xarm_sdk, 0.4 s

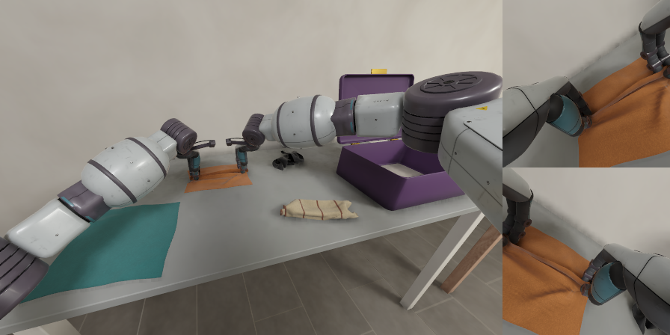R 985 -189 819, 4 1 -100, 100 0 4, 0, tips 23 52 150, 30 70 154, 6 67 152. L 984 17 819, 4 -1 -100, -100 0 -4, 0, tips 22 -52 151, 29 -71 154, 7 -68 152. Base. Head -16 28. Camera 277 -25 1210, 85 -24 -46, -28 -96 0
right.set_servo_cartesian([984.6, -188.5, 818.7, 177.6, -0.7, 89.9])
right.set_gripper_position(0)
right.move_thumb(23.2, 52.2, 150.3)
right.move_index(29.8, 70.0, 153.6)
right.move_middle(6.2, 67.4, 151.8)
left.set_servo_cartesian([983.9, 16.9, 819.2, -177.9, -0.4, -90.1])
left.set_gripper_position(0)
left.move_thumb(22.2, -52.0, 151.3)
left.move_index(29.2, -71.5, 153.7)
left.move_middle(6.5, -67.7, 152.1)
base.move(0.0, 0.0, 0.0)
head.move(-16.1, 27.8)

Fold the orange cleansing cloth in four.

right.set_servo_cartesian([985.5, -189.0, 813.9, 177.8, -0.2, 89.9])
right.move_thumb(24.2, 69.2, 143.4)
right.move_index(29.2, 54.5, 147.9)
right.move_middle(6.3, 64.2, 150.8)
left.set_servo_cartesian([985.1, 17.4, 816.1, -178.2, -0.2, -90.1])
left.move_thumb(24.2, -71.0, 143.2)
left.move_index(28.9, -57.1, 148.5)
left.move_middle(5.9, -65.3, 150.8)
base.move(-0.2, -0.1, 0.0)
